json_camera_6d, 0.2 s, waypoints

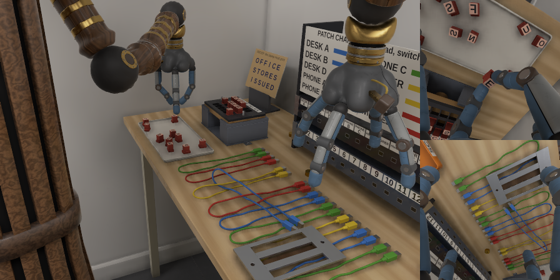R 259 32 727, 0 91 42, -69 -31 66, 195, tips 0 -110 179, 109 0 179, 0 109 179, -109 0 179. L -117 -140 1344, 0 91 42, -100 4 -8, 15, tips 0 17 179, 136 0 166, 0 -17 179, -137 0 165. Camera 550, 0 -91 -42
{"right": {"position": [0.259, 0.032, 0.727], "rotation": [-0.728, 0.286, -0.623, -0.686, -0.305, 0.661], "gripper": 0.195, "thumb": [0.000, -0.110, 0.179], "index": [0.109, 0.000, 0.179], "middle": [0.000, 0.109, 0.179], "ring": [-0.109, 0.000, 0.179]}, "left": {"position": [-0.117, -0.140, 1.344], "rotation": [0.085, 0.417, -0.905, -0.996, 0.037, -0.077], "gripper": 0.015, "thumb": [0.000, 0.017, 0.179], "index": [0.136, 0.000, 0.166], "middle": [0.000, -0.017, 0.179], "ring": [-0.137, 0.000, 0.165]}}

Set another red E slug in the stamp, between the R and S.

{"right": {"position": [0.260, 0.032, 0.727], "rotation": [-0.728, 0.287, -0.623, -0.686, -0.304, 0.661], "gripper": 0.195, "thumb": [0.000, -0.110, 0.179], "index": [0.109, 0.000, 0.179], "middle": [0.000, 0.109, 0.179], "ring": [-0.109, 0.000, 0.179]}, "left": {"position": [-0.059, -0.163, 1.342], "rotation": [0.181, 0.411, -0.893, -0.984, 0.075, -0.164], "gripper": 0.000, "thumb": [0.000, 0.015, 0.178], "index": [0.141, 0.000, 0.162], "middle": [0.000, -0.014, 0.177], "ring": [-0.137, 0.000, 0.165]}}
